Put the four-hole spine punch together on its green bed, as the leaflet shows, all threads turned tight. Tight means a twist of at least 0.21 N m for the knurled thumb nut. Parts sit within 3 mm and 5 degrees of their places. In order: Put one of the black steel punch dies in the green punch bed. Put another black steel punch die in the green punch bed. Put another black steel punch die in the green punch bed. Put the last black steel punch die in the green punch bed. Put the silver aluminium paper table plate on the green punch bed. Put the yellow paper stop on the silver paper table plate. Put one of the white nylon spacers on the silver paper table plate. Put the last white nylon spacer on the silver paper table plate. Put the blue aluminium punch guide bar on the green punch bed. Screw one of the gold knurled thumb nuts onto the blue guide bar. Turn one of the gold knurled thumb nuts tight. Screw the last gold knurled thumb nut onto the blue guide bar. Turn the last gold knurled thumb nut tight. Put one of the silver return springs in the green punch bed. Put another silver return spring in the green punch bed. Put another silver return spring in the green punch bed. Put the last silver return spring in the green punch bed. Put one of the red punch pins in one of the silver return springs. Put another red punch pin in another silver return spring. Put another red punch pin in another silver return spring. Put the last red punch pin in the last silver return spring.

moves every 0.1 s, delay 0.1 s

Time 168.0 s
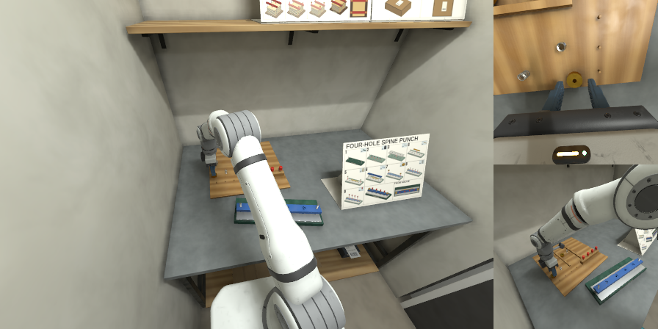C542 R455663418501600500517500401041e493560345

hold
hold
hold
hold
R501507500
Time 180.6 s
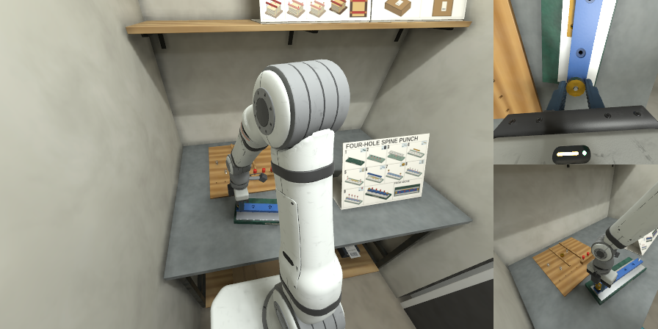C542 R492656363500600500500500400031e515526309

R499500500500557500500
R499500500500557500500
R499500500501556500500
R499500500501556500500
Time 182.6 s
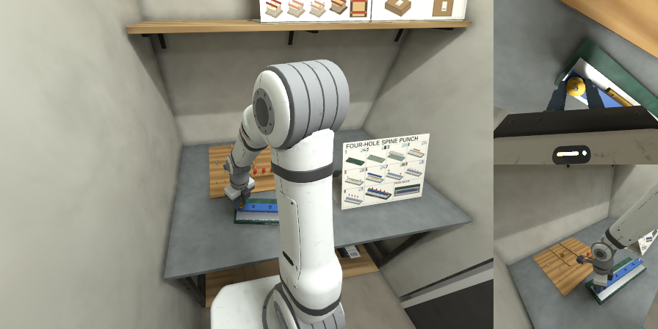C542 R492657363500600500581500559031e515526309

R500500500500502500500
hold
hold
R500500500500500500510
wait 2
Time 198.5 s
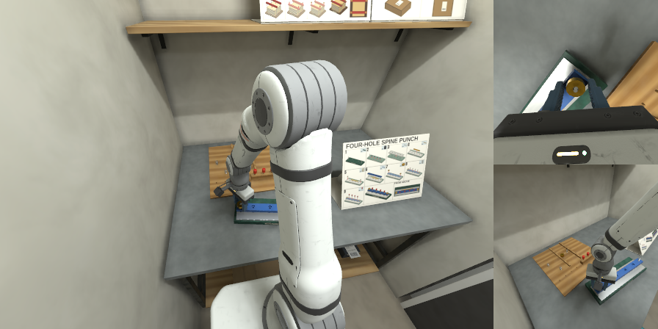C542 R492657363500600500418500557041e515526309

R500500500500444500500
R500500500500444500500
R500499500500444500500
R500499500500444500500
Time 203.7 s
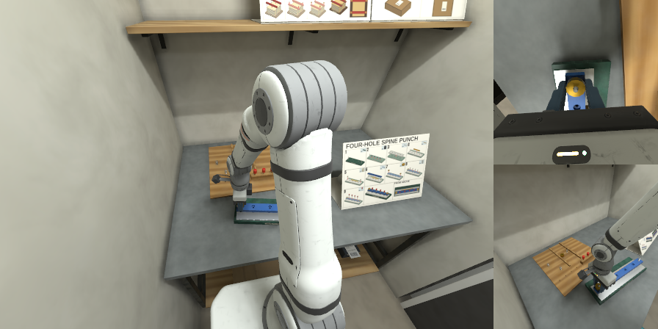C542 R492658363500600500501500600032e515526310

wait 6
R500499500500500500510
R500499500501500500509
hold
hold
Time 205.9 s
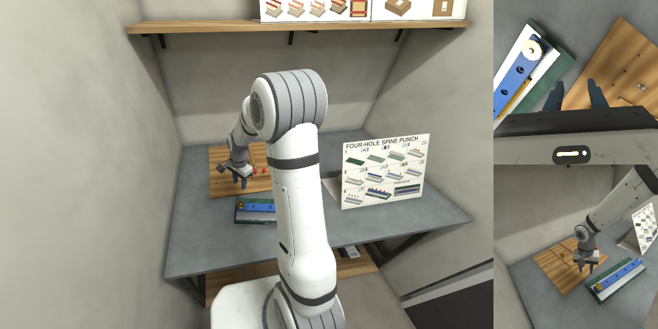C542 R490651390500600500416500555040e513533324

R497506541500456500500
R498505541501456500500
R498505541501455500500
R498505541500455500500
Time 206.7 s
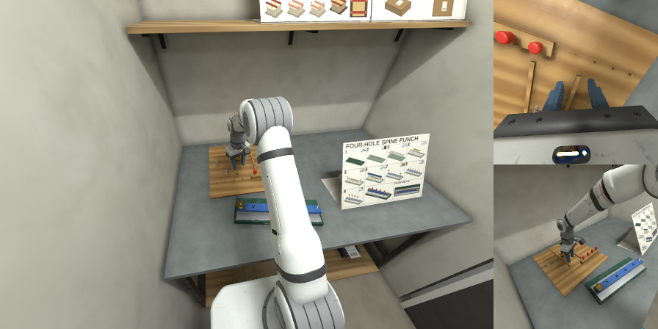C542 R488656426500600499428500431040e510555348

R498505539501455500500
R497506536501456500500
R498505530500457500500
R499504523500460500500
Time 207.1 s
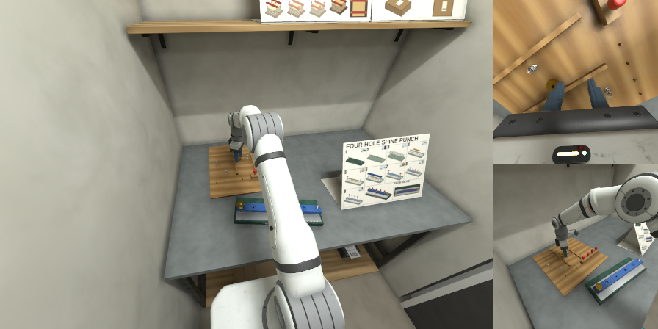C542 R487658442500600500486500401040e509570358

R499506520501470500500
R499510522501486500500
R499510518
R499507509
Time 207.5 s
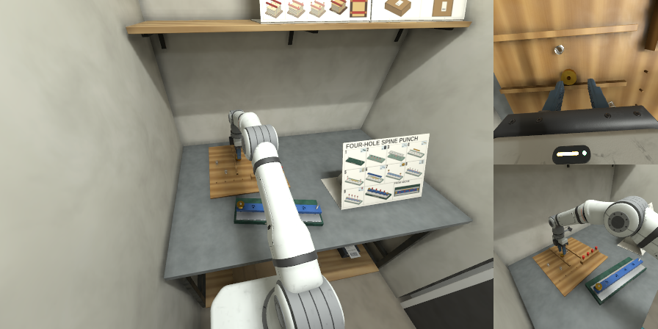C542 R486662451500600500521500402040e508583364

hold
hold
hold
R500509499
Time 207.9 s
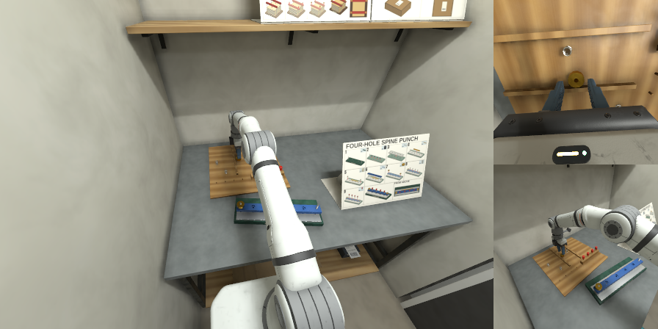C542 R486663452500600500521500402040e508583364

R500518499
R500519499
R500512499
hold
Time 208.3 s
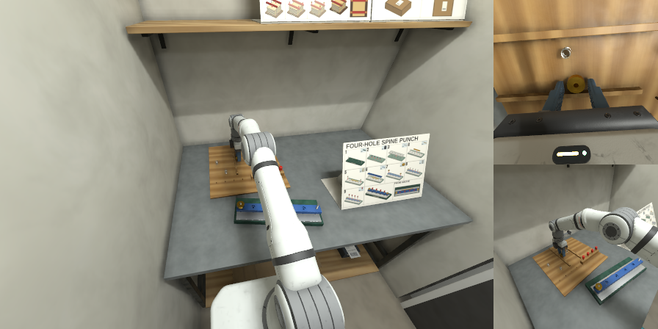C542 R486669452500600500521500402040e508586365

R500501500
R500500500500500501480
hold
hold
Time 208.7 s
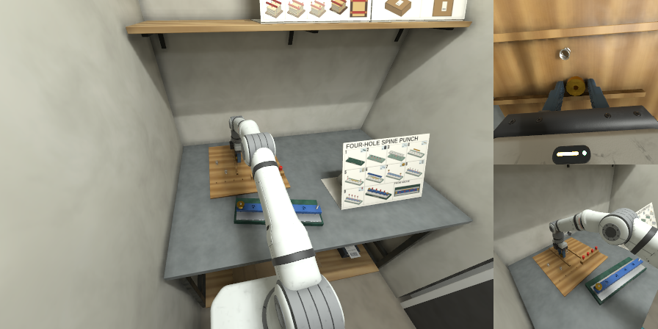C542 R486670452500600500521500402040e508586365

hold
hold
hold
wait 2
R500487500
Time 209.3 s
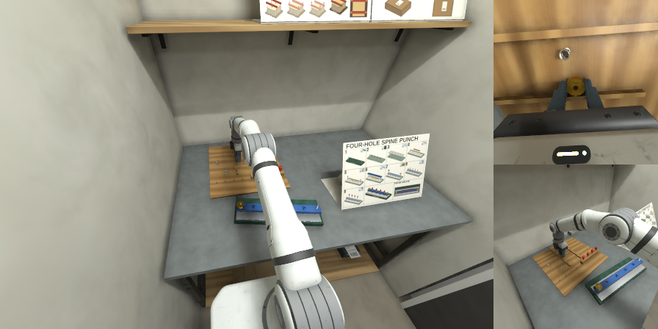C542 R486670452499600500521500402029e508586365

R501475499
R506470492
R514473483
R526479471500498500500
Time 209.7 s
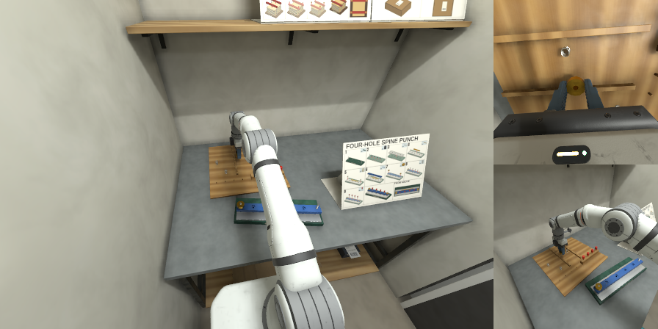C542 R488661450499600500521500402029e510575361

R535485461500497500500
R540489456499497500500
R540490454499497500500
R540491454500497499500
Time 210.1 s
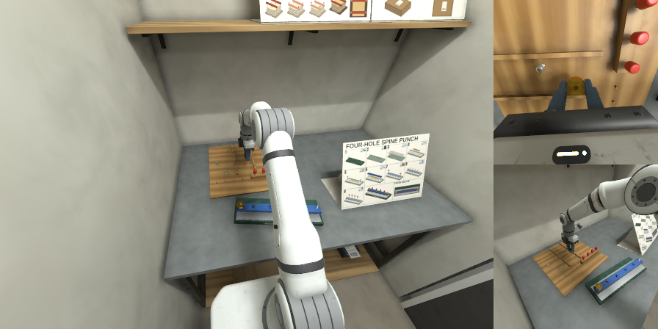C542 R503655433499600500525501403029e519553349

R540490454500497499500
R540491454499497500500
R541491455499497500500
R541491455499497500500
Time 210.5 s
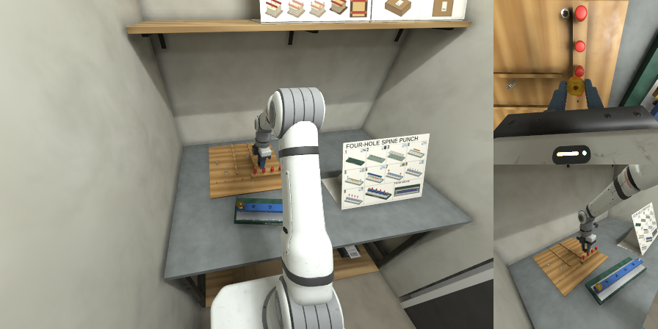C542 R520651414499600501529501404029e527539334

R540491455500497500500
R540491455500498500500
R541491454499497499500
R541491455499497499500
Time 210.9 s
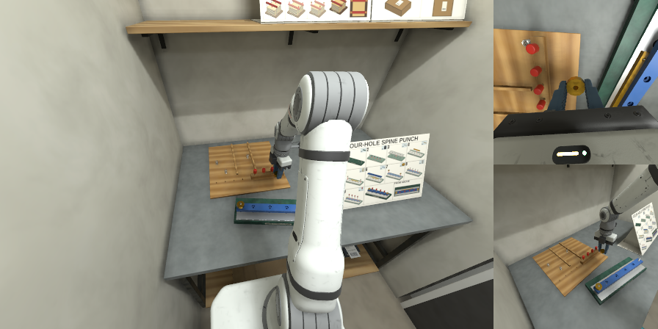C542 R538647394499600501533501405029e535529320

R540491455500497500500
R540491455500497500500
R540492455
R538495459499498499500
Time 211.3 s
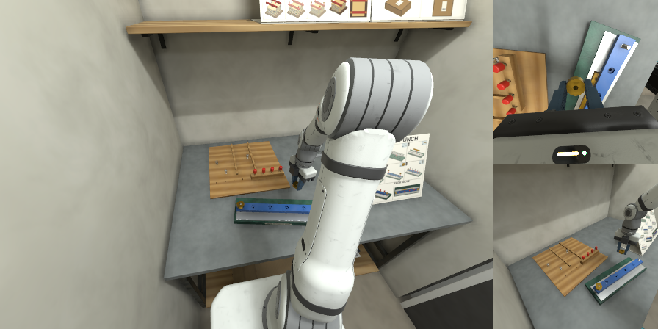C542 R556644374499600501537502407029e540523304

R534500464499497499500
R524508475
R513515487
R505512496
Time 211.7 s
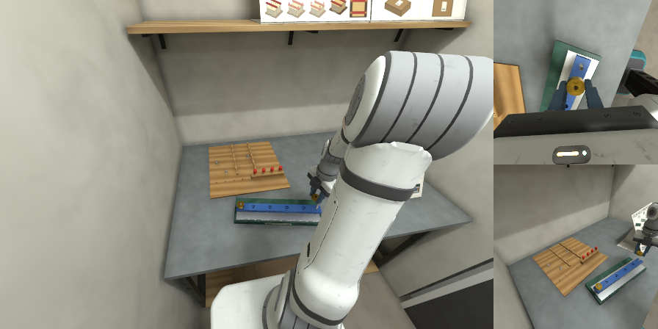C542 R568646361499600501539501408029e542522300

R502505499500500500500
hold
hold
hold
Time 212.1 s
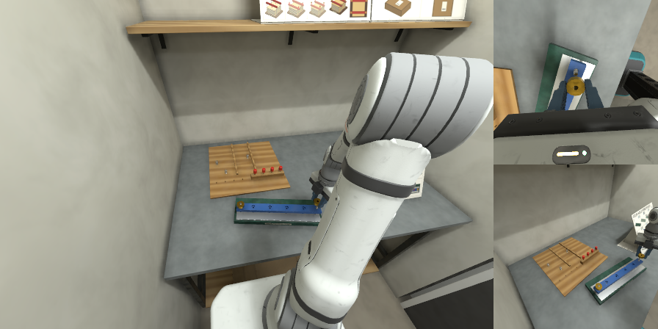C542 R569648360499600501539501408029e543522301

hold
R505504502
R509508503
R507511502
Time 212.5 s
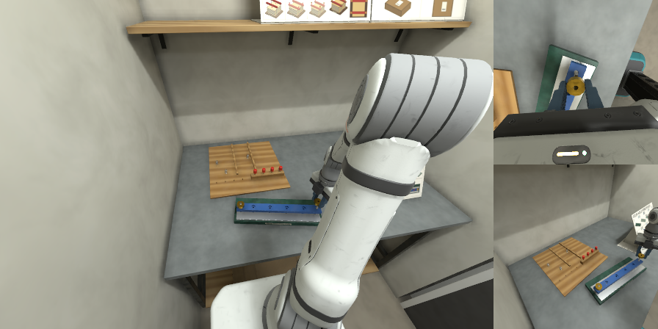C542 R571650361499600500539501408029e545523303

R503511500
R500507500
hold
R500500500
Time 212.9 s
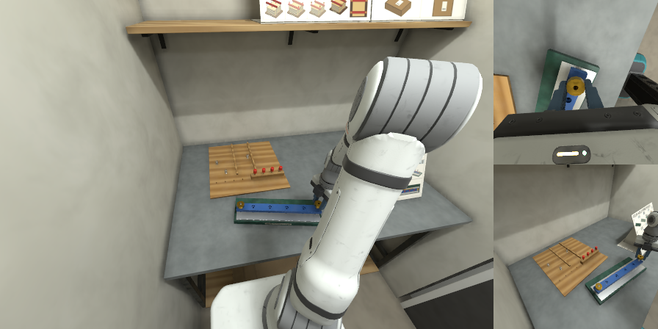C542 R571653361499600500539501408029e546524305

hold
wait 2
R500505500
R500510500500503500500
R500508500500523500500
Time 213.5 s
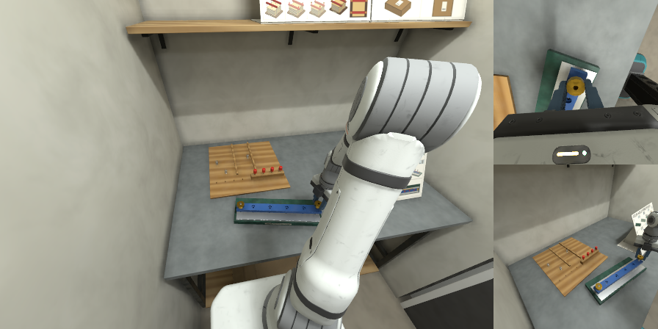C542 R572655361499600501539501408029e547525307

R500502500500543500500
R500500501500553500500
R500500500500555500500
R500500500500555500500
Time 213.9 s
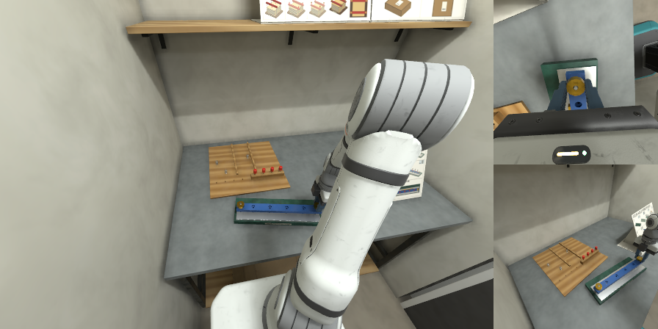C542 R571656361499600501477501403029e547525307

R500500500499555500500
R500500500499555500500
R500500500499555501500
R500500500500555501500
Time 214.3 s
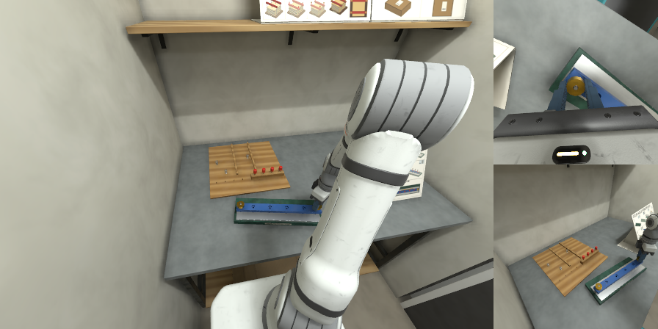C542 R572656361500600501413500451029e547525308

R500500500499555501500
R500500500499555501500
R500500500499555501500
R500500500500555501500
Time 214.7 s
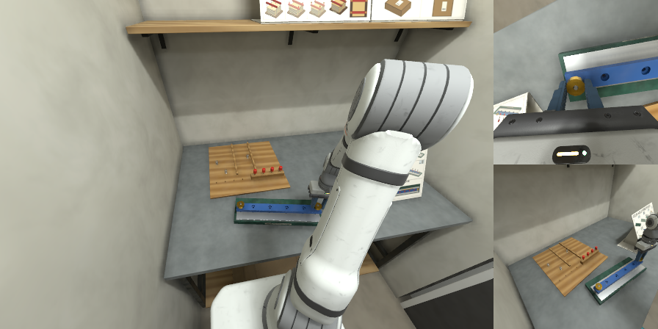C542 R572656361500600501405500531029e547525308

R499500500500555501500
R499500500499555501500
R499500500499555501500
R499500500500555500500
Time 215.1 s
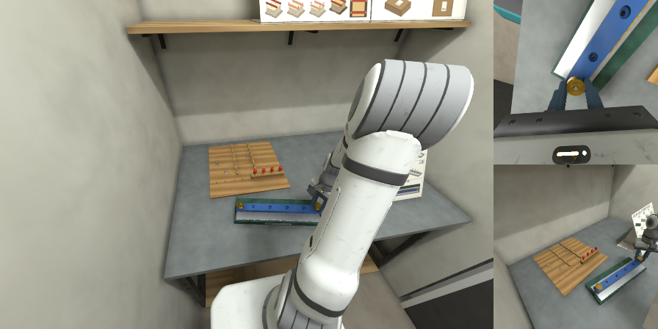C542 R572656361499600500458499591029e547525308

R499500500500555500500
R499500500499555501500
R499500500499555501500
R499500500499555500500
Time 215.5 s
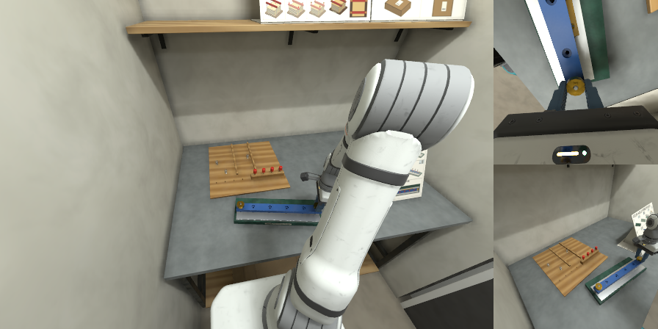C542 R572656361499600501538500592029e547525308

R499500500499555500500
R499500501499555500500
R499500501499555500500
R499500501500555501500
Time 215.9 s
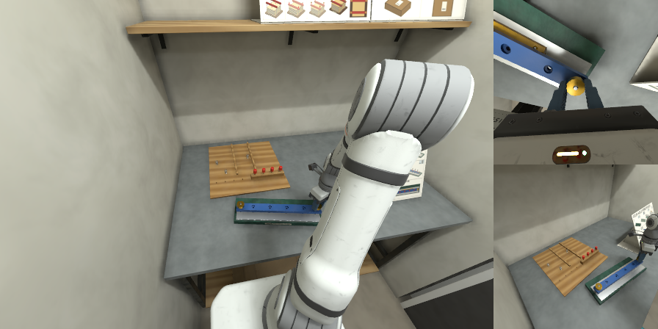C542 R572656361500600500594500534029e547525308

R499500501500551501500
R500500501500532500500
R500500501500512500500
hold
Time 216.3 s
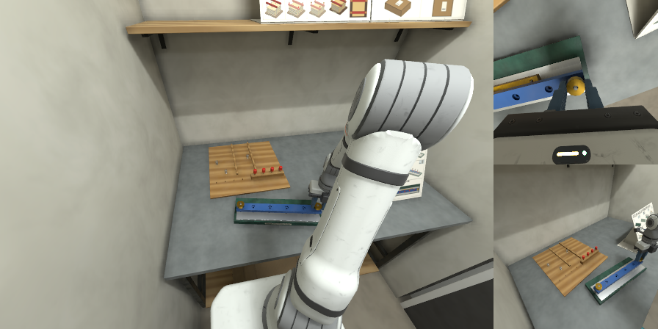C542 R572656361500600501597501476029e547525308

hold
R500500501500500500512
hold
hold
hold
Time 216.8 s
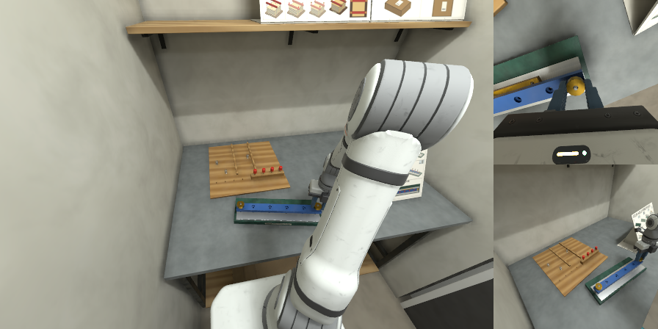C542 R572656361500600501597501475034e547525308

hold
hold
R500500500500496500500
R500500500500476500500
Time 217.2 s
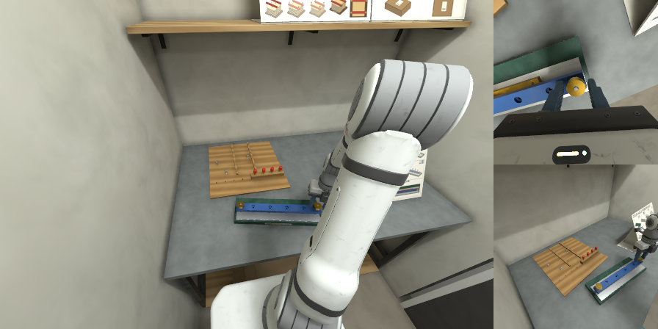C542 R572656361500600500597501476041e547525308

R500500499500455500500
R500500499501446500500
R500500500501444500500
R500500500500444500500
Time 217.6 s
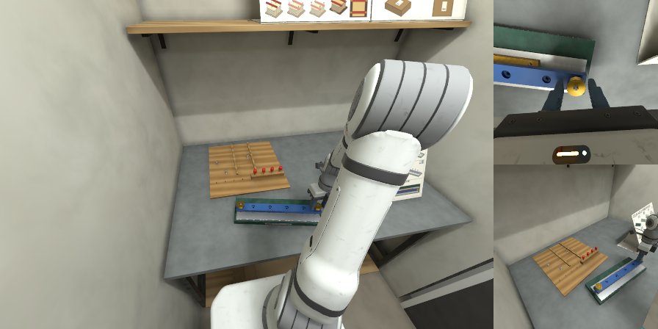C542 R572656361499600501592500540041e547525308

R500500500500444500500
R500500500501443500500
R500499500501443500500
R500499500500444500500
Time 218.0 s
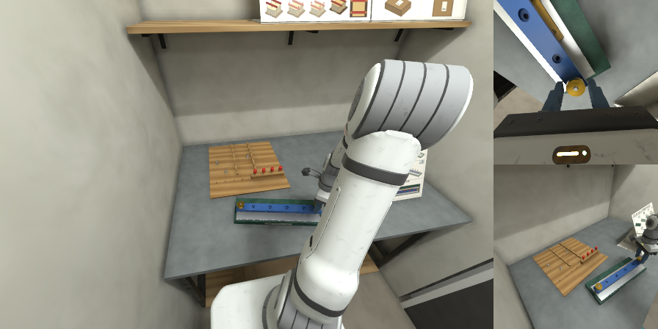C542 R572656361499600501531499595041e547525308

R500500500500444500500
R500501500500444500500
R500500500500444500500
R500500500501444500500
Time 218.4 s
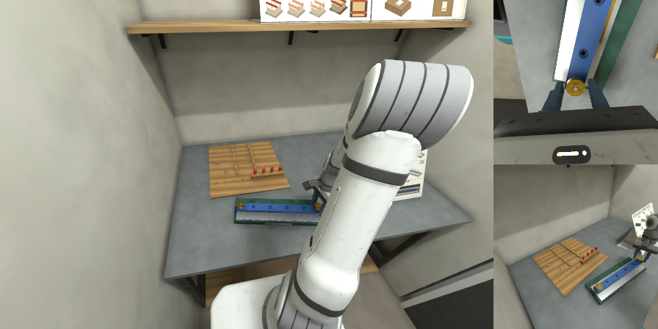C542 R572656361499600500450499586041e547525308

R500500500501444500500
R500500500500443500500
R500499500500443499500
R500499500501444500500
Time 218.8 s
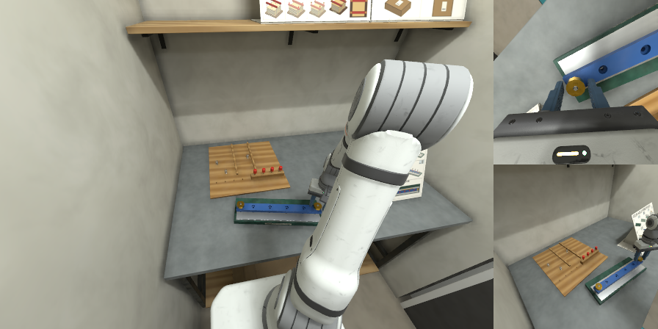C542 R572656361499600500402499519041e547525308

R500500499501444500500
R500500500500444500500
R500500500500444500500
R500500500501444500500
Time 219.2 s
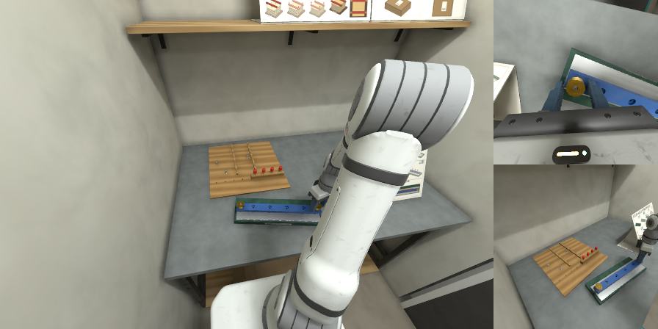C542 R571656361499600500420500439041e547525308

R500500500501444500500
R500500500501443499500
R500500500501443499500
R500500500500444500500
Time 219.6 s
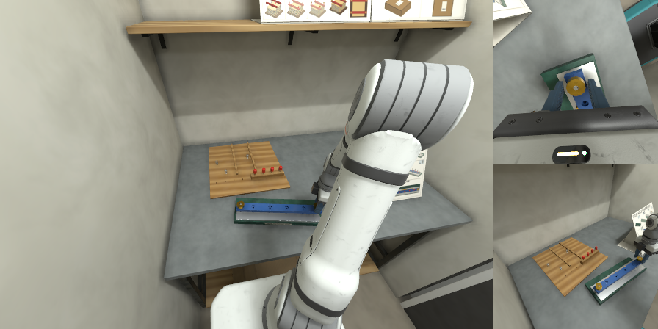C542 R572656361500600501493501400041e547525308

R500499500500448500500
R500500500500467500500
R500500500500488500479
R500500500
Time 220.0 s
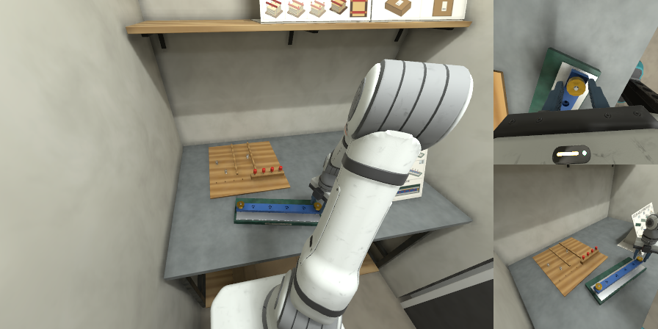C542 R572656361499600500551501414041e547525308

hold
hold
hold
hold
